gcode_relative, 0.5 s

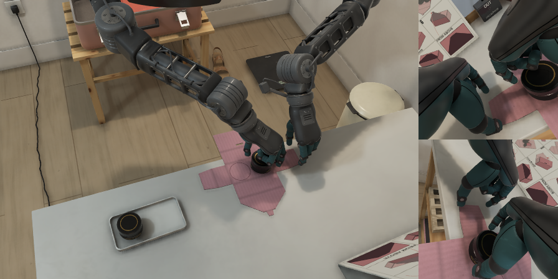R 590 253 872, 1 1 -100, 39 92 1, 46, tips 15 5 124, 15 89 126, 6 44 74, -10 40 65. L 571 338 873, 1 0 -100, -95 -32 -1, 34, tips 15 -13 125, 15 -81 125, 6 -43 74, -10 -40 66. Base. Camera 1182 97 1723, -61 1 -80, 0 100 1

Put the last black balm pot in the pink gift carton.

T1 G91 G1 X2.9 Y-4.9 Z33.6 A0.0 B0.0 C-0.7 S52.6
T1 M100 (thumb) 0.0 -5.1 0.0
T1 M100 (index) 0.0 5.2 0.0
